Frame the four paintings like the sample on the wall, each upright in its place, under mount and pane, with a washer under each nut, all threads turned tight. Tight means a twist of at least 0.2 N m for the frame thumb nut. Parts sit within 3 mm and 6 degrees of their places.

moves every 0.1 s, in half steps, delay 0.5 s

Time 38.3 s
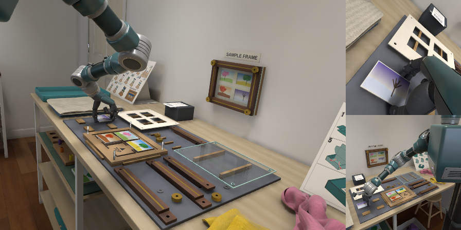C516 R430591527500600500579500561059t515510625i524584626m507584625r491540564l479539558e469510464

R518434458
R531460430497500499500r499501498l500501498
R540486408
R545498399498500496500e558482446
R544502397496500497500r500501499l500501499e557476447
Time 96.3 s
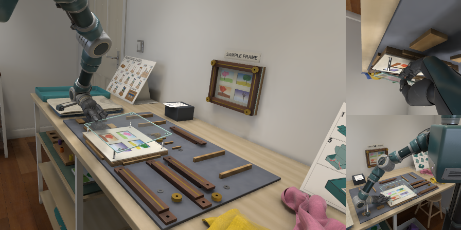C516 R434575482545469416550587495006t520561614i524579627m504585626r490540566l479539560e430504483

R498490496494502507500
R498492496496502506500t504511492
R501494497497502504500
hold
Ri499489499
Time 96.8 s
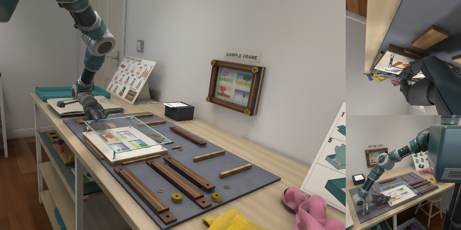C516 R434573482545470416543590491007t519561614i524580627m505587626r490540566l479539560e433502484

hold
hold
R496498497502500495500
R496496497505502491500
R495496498506502488500
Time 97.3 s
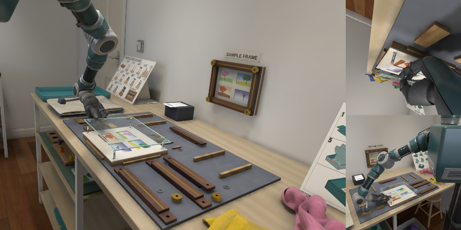C516 R434572482545470416538592488007t520561614i524580627m505587626r490540566l479539560e435500485

R494494501506504488500
R491496500504504489500
R491496500503506492500
hold
R496498497
hold
